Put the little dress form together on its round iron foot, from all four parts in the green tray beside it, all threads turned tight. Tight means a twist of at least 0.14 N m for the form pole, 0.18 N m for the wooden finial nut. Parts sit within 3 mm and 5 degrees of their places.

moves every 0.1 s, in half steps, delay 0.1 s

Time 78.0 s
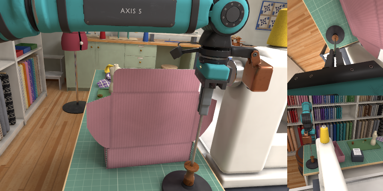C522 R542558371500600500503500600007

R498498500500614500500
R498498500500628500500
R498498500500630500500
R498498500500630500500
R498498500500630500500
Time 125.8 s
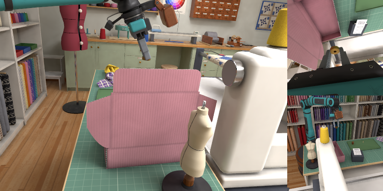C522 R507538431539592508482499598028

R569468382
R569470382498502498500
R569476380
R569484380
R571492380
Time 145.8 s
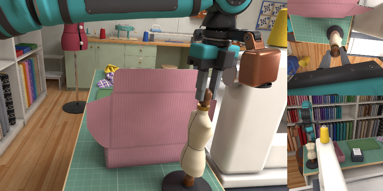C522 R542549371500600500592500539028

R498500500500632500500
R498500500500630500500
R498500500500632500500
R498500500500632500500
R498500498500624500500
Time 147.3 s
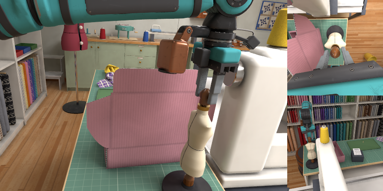C522 R542549371500600500537500407040

R498498500500456500500
R498498500500412500500
R498496498500380500500
R498496498500370500500
R498498500500368498500
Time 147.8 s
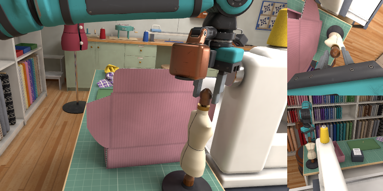C522 R542549371499600500579500438040

R496498500500368498500
R496498500500368498500
R498498500500368500500
R498498500500368500500
R498498500500370500500
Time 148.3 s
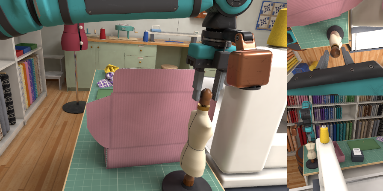C522 R542549371500600500594500535040

R498496498500370498500
R498496498500370498500
R498498500500368498500
R498498500500368500500
R498498500500384500500
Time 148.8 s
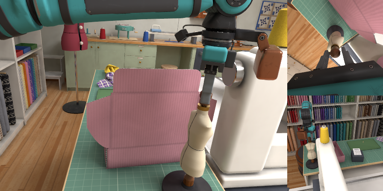C522 R542549371500600500520500598040

R498498500500428500500
R498498500502468500487
hold
hold
hold
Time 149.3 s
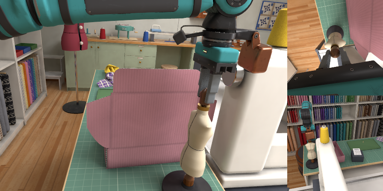C522 R542549371500600500477500597029

R498498500500518500500
R498498500500560500497
R498498500500600500500
R498498498500624500500
R498498500500630500500
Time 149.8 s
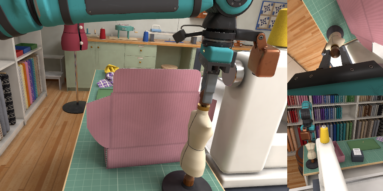C522 R542549371500600500517500599029

R498498500500632500500
R498498500500632500500
R498498500500632500500
R498498500500632500500
R498498500500632500500
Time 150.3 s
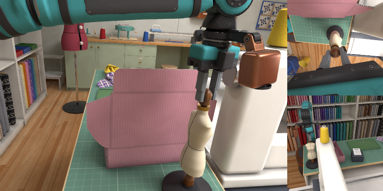C522 R542549371500600500593500538029

R498498500500632500500
R498498500500632500500
R498498500500630500500
R498498500500630500500
R498498500500630500500
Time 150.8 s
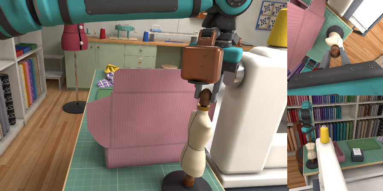C522 R542549371500600500581500441029

R498498500500604500500
R498498498500560500500
hold
R498498500500504500500
R498498500
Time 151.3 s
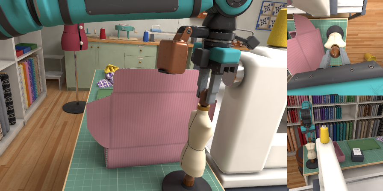C522 R542549371500600500536500407029

R498498500500500500511
hold
hold
R498498500500472500500
R498498500500428500500
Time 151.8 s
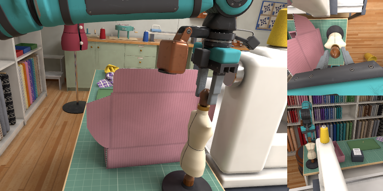C522 R542549371500600500537500407040

R498498500500390500500
R498496498500372500500
R496496498500368500500
R496496500500368498500
R498498500500368498500
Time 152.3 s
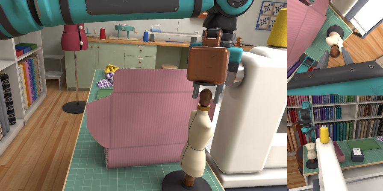C522 R542549371499600500594501467040

R498498500500368498500
R498498500500368500500
R498498500500370500500
R498498500500370498500
R498498500500368498500
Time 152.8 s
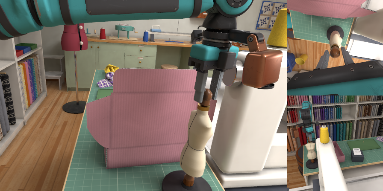C522 R542549371499600500578500563040

R496496498500368498500
R498498498500368500500
R498498498500374500500
R498498500500410500500
R498496500500454500487
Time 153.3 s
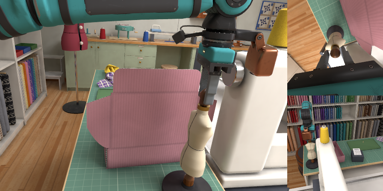C522 R542549371500600500489500599040

hold
hold
R498498500
R498498500502506500500
R498498500502540500500
R498498500500584500500
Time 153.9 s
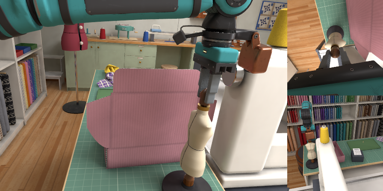C522 R542549371500600500479500598029

R498498500500616500500
R498498500500630500500
R498498498500632500500
R498498500500632500500
R498498500500632500500
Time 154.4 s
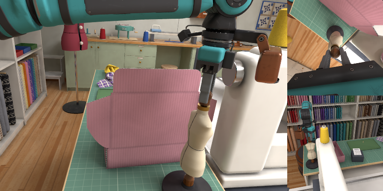C522 R542549371500600500556500583029

R498498500500632500500
R498498500500632500500
R498498500500632500500
R498498498500632500500
R498498498500632500500
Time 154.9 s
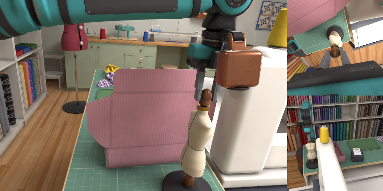C522 R542549371500600500600500496029

R498498498500632500500
R498498500500630502500
R498498500500618502500
R498498500500578500500
R498498500500536500500
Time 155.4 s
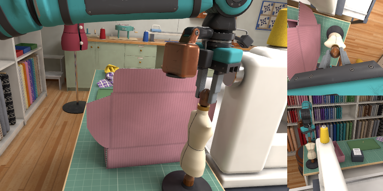C522 R542549371500600500551500414029

hold
R498498498
hold
hold
R498498500500500500511
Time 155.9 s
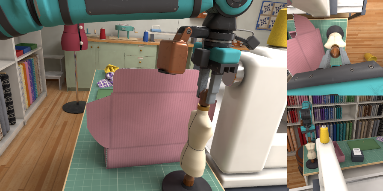C522 R542549371500600500536500407029

hold
hold
hold
R498498500500498500500
R498498500500468500500
R498498500500424500500
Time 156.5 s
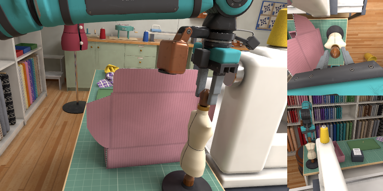C522 R542550371500600500537500407040

R496498498500388500500
R496498498500372500500
R498496500500368500500
R498496500500368498500
R498498500500368498500
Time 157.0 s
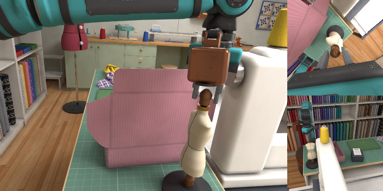C522 R542549371499600500595501469040

R496498500500368498500
R498498500500368500500
R498498500500368500500
R498498500500368500500
R498496498500370498500
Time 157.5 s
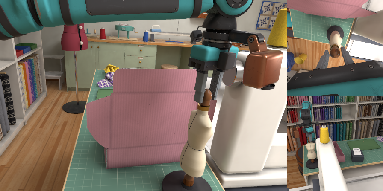C522 R542550371499600500576501565040

R498496498500370498500
R498498498500370498500
R498498500500376500500
R498498500500414500500
R498498500502456500487
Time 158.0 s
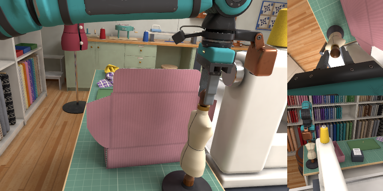C522 R542549371500600499489501599040

hold
hold
hold
R498498500500508500500
R498498500500546500500
R498498500500588500500
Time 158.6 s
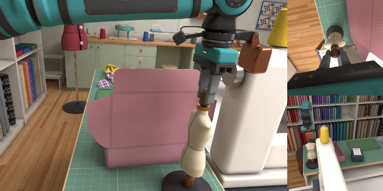C522 R542550371500600500478500598029

R498498500500620500500
R498498500500630500500
R498498500500632500500
R498498500500632500500
R498498500500632500500
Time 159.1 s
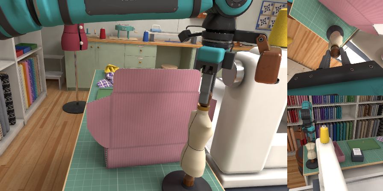C522 R542550371500600500557500582029

R498498500500632500500
R498498500500632500500
R498498500500632500500
R498498500500632500500
R498498500500630500500
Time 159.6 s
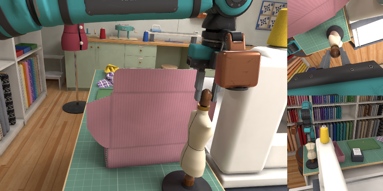C522 R542550371500600500600500494029

R498498500500630500500
R498498500500632500500
R498498500500616500500
R498498500500574500500
hold
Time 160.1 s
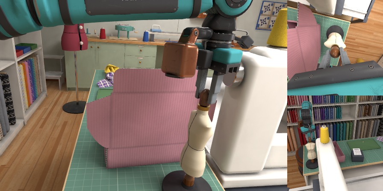C522 R542550371500600500549500413029

hold
hold
hold
R498498500500500500511
hold
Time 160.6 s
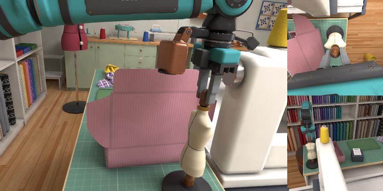C522 R542550371500600500536500407030

hold
hold
R498496498500482500500
R498496498500440500500
R498498498500400500500
R498498500500376500500
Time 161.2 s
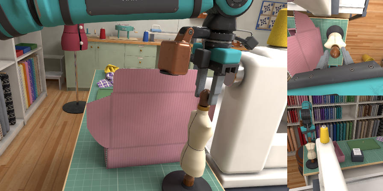C522 R542550371499600500547500412040

R498498500500370500500
R498498500500368500500
R496498500500368498500
R496498500500370498500
R496496500500370498500
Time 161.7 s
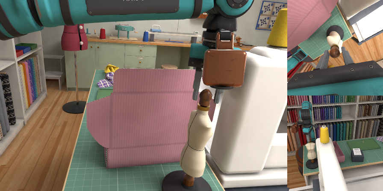C522 R542550371499600500600501491040

R498498500500368500500
R500498500500368500500
R498498500500368500500
R498496498500370498500
R496496498500368498500
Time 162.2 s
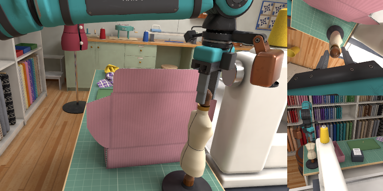C522 R542550371500600500560501580040

R498498498500370500500
R498498500500396500500
R500498500502440500487
R498498500
hold
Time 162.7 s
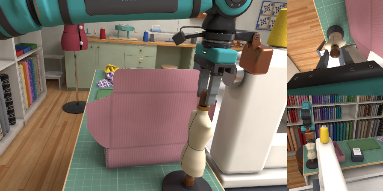C522 R542550371500600500479500598034

hold
R498498500500502500500
R498498500500530500500
R498498500500572500500
R498498500500610500500
R498498500500626500500
